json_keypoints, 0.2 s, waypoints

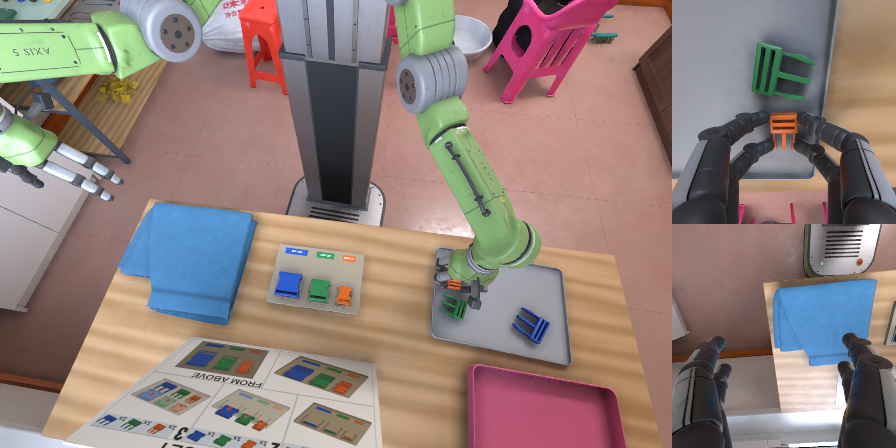R 399 -396 257, 0 0 -100, 0 100 0, 126, tips 18 -74 147, 18 74 147, -18 74 147, -18 -74 147. L 370 388 18, 0 0 -100, -2 -100 0, 28, tips 18 21 146, 18 -23 146, -18 -19 145, -18 20 145. Base. Camera 603 161 733, -41 -10 -91, -21 98 -2
{"right": {"points": [399.5, -395.5, 377.3, 399.3, -468.6, 257.3, 399.3, -322.5, 257.3], "thumb": [18.4, -73.8, 146.7], "index": [18.4, 73.7, 146.7], "middle": [-18.4, 73.7, 146.7], "ring": [-18.4, -73.7, 146.7]}, "left": {"points": [370.3, 387.5, 138.2, 369.5, 364.2, 18.1, 370.6, 411.7, 18.3], "thumb": [18.4, 20.7, 146.0], "index": [18.4, -22.9, 146.0], "middle": [-18.4, -18.6, 145.1], "ring": [-18.4, 19.8, 145.5]}, "base": [0.0, 0.0, 0.000]}

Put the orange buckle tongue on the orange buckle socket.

{"right": {"points": [400.0, -395.8, 377.3, 399.8, -468.9, 257.3, 399.9, -322.8, 257.3]}, "left": {"points": [370.2, 387.6, 138.6, 369.5, 371.4, 18.5, 370.3, 404.5, 18.6], "thumb": [18.4, 12.7, 143.6], "index": [18.4, -9.7, 142.6], "middle": [-18.4, -9.6, 142.8], "ring": [-18.4, 10.6, 143.1]}, "base": [-0.1, 0.2, 0.000]}
